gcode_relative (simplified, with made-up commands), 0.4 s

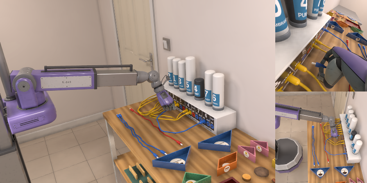R 781 -212 39, 28 19 -94, -3 -98 -21, 0, tips 15 36 105, 19 57 103, 7 33 70, -8 29 64, -17 31 56. Base. Camera 30 -1441 767, 38 85 -38, 89 -44 -11

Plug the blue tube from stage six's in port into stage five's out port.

G91 G1 X7.2 Y0.0 Z-5.5
M100 (thumb) -3.0 -13.7 14.3
M100 (index) -3.2 10.1 14.0
M100 (middle) 0.0 -1.3 -1.7
M100 (ring) 0.1 -0.4 -1.1
M100 (little) -0.6 0.0 -1.9
